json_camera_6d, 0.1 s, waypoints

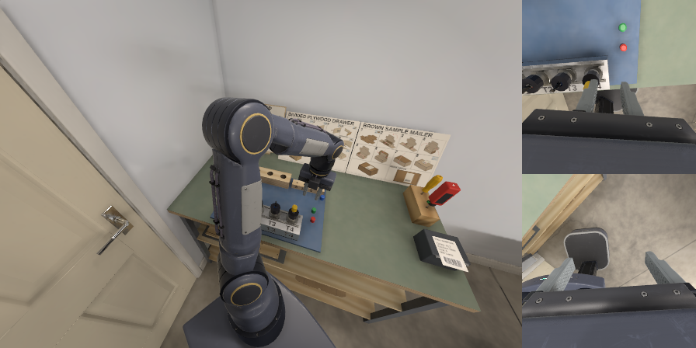R 503 323 243, 0 71 71, 59 57 -57, 110. L 189 77 658, 0 71 71, 88 33 -33, 35. Base. Head 54 45. Camera 1597, 0 -71 -71
{"right": {"position": [0.503, 0.323, 0.243], "rotation": [0.804, -0.419, 0.421, 0.594, 0.568, -0.569], "gripper": 0.110}, "left": {"position": [0.189, 0.077, 0.658], "rotation": [0.469, -0.626, 0.622, 0.883, 0.331, -0.332], "gripper": 0.035}, "base": [0.000, 0.000, 0.000], "head": [0.934, 0.784]}

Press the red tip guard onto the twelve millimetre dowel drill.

{"right": {"position": [0.503, 0.324, 0.243], "rotation": [0.804, -0.419, 0.421, 0.594, 0.569, -0.569], "gripper": 0.110}, "left": {"position": [0.233, 0.087, 0.683], "rotation": [0.481, -0.620, 0.621, 0.877, 0.339, -0.341], "gripper": 0.035}, "base": [0.000, 0.000, -0.001], "head": [0.932, 0.783]}
